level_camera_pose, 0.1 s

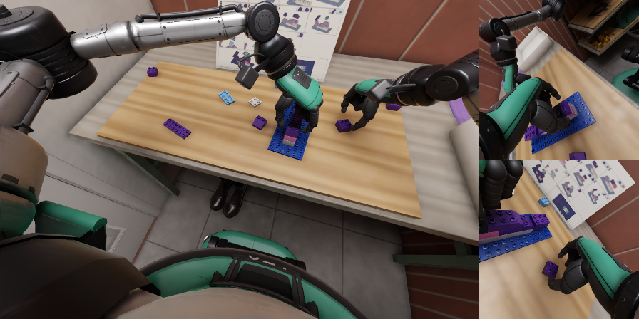R 287 359 326, 0 100 1, -15 -1 99, 32, tips 16 15 124, 15 79 125, 6 43 74, -10 40 66, -22 39 60. L 119 328 275, 1 100 0, -91 1 41, 29, tips 16 -17 124, 15 -77 126, 7 -44 66, -10 -40 58, -22 -41 52. Base. Camera 421, -4 87 49, 100 4 0
R572590332500600501485499599032t500500500i500500500m500500500r500500500l500500500 L530582319501600500409501541029t500500500i500500500m500500500r500500500l500500500 B500500500

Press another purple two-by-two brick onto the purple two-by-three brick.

Rt500501500 L523578324501600501405501531033t500503500i500497500m500500505r500500504l501501504
